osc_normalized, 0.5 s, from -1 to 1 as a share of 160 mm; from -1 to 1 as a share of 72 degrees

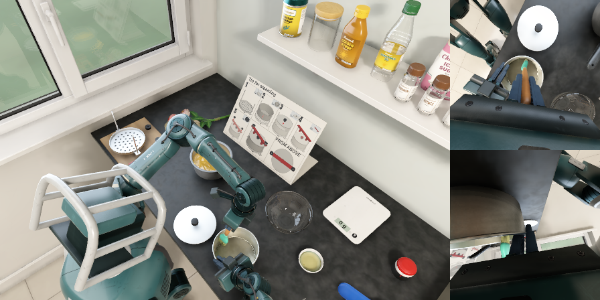R 309 1 61, -25 76 -61, -95 -31 1, 5. L 370 43 196, -17 17 -97, 82 56 -5, 13. Base. Camera 155 -399 1091, 27 61 -75, 92 -39 1

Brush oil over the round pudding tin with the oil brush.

[0.000, 0.000, 0.000, 0.000, 0.000, 0.000, 0.99, 0.188, 0.057, 0.028, -0.052, -0.229, -0.124, 1.00, 0.000, 0.000, 0.000]
